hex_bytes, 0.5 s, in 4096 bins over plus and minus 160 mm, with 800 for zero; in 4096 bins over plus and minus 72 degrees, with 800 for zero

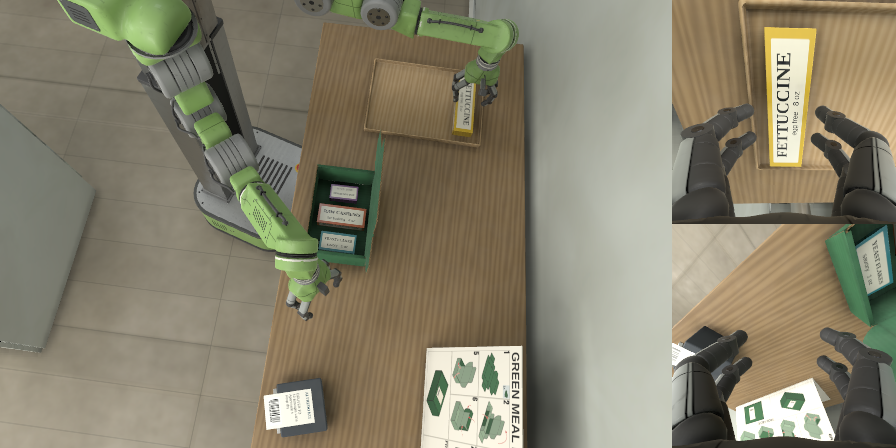R -30 1115 224, 13 98 -11, 64 0 77, 81, tips 18 -48 146, 18 49 147, -18 48 146, -18 -48 147. L 424 1218 854, -1 100 -1, -99 -1 16, 68, tips 18 42 146, 18 -42 147, -18 -42 147, -18 42 147. Base. Camera 2089, 1 94 34, 100 -1 0

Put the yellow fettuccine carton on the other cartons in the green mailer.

8067FB7FC8008008005B58008008008008008008008008008008008007C97EC9118097F77F2760800800800800800800800800800800800800800800800
